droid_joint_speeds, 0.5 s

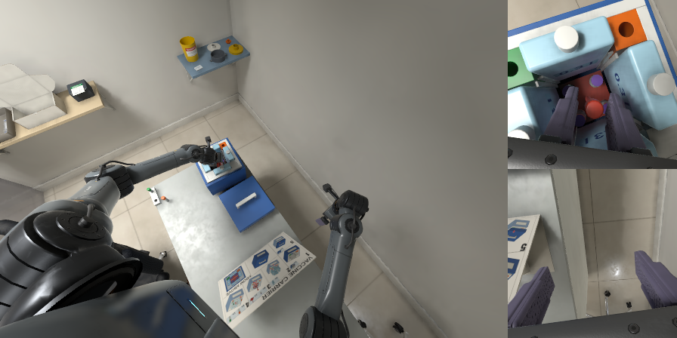R joints 17 -5 -13 79 3 -95 114, 521 -121 290, 1 3 -100, 97 -24 1, 94. L joints 9 48 -34 74 -26 -42 -83, 467 492 183, 35 26 -90, 59 -81 0, 34. Torso joints 740. Base. Camera 208 37 1071, 34 26 -91, 61 -80 0

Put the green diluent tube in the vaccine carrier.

[0.00, 0.00, 0.00, 0.00, 0.00, 0.00, 0.00, 0.00, -0.04, 0.07, 0.06, 0.15, -0.10, -0.06, 0.10, 0.64, 0.000, 0.000, 0.000, 0.000]
